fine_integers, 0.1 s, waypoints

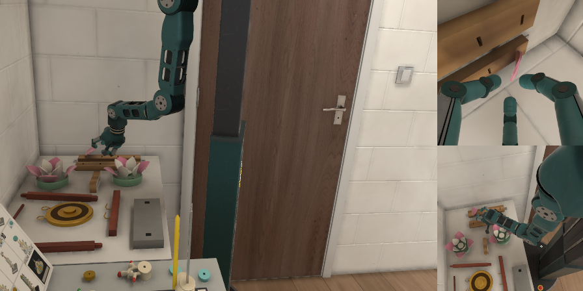R 433 -216 91, 65 -47 -60, 59 -19 79, 28, tips 0 -22 153, 20 11 153, -20 11 153. Base. Camera -198 1366 699, 8 -94 -33, -99 -11 7
43337,-21561,9062,18953,12064,4191,2846,0,-2237,15286,1955,1129,15302,-1961,1132,15290,0,0,0

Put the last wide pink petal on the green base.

44273,-23905,9064,17351,14502,5364,2822,0,-2238,15282,1975,1109,15298,-1981,1113,15286,-2,2,0
